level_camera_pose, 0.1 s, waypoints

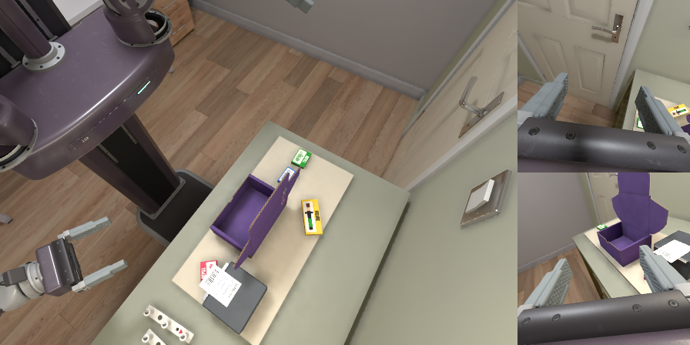R -328 561 116, 84 20 51, 52 4 -86, 94. L 116 363 654, 84 48 -27, -35 8 -93, 94. Base. Camera 777, -2 89 45, 100 3 0
R418640279584520551552504414094 L529591413584548473465508407094 B500500500

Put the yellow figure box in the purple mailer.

R418640278584519551552504414094 L528590412584547473465509407094 B509518491
